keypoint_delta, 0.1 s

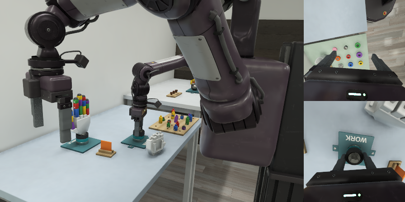R -43 413 1059, -1 100 0, -21 0 -98, 52. L -213 196 496, 0 100 0, 76 0 -65, 110. Base. Camera 466, 1 24 97, 100 -5 0

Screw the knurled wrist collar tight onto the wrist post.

R501500502504499493503499502 L501500501499499499499499499 B500500500
